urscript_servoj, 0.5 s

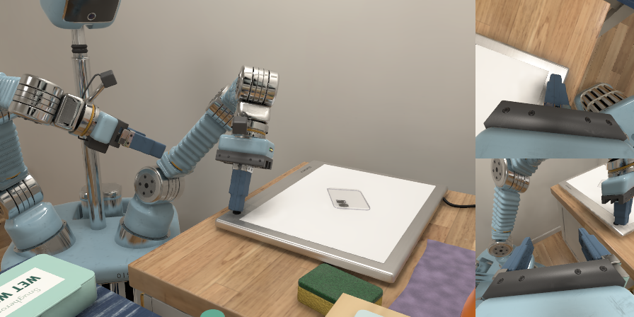R joints -36 36 -3 62 45 82 98, 435 185 121, -35 80 -49, 91 41 0, 90. L joints 44 25 60 65 -30 82 151, 582 342 40, 35 -24 -91, -56 -83 0, 0. Torso joints 211. Camera 1298 209 365, -93 18 -31, 18 98 0
servoj([-0.6367, 0.6236, -0.0538, 1.0861, 0.7854, 1.4395, 1.7103]) # right
rq_move(11) # right
servoj([0.7717, 0.4390, 1.0497, 1.1290, -0.5302, 1.4250, 2.6271]) # left
rq_move(255) # left
set_torso([0.211])

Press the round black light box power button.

servoj([-0.6363, 0.6250, -0.0538, 1.0844, 0.7855, 1.4400, 1.7107]) # right
servoj([0.7892, 0.4336, 1.0454, 1.1619, -0.5201, 1.3943, 2.6239]) # left
